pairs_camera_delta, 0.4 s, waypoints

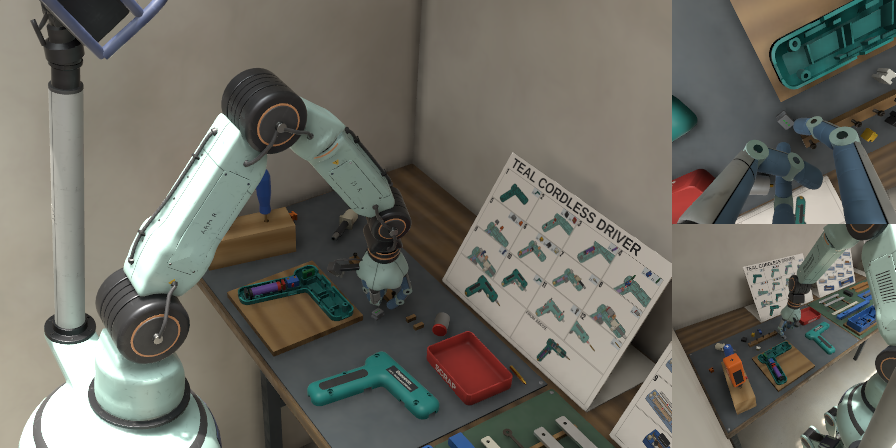R 85 153 1847, -1 68 73, 40 -67 63, 32, tips 0 29 103, 18 11 147, -19 10 147. Base. Camera 1263, 0 -80 -59

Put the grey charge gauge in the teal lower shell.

position x=+14 y=+0 z=-5 rotation rx=+12.5 ry=-27.2 rz=-15.0 grip=+1 thumb thumb_x=+0 thumb_y=+0 thumb_z=+0 index index_x=+0 index_y=+0 index_z=+0 middle middle_x=+0 middle_y=+0 middle_z=+0 | base forward=+0 left=+0 turn_left=+0.0
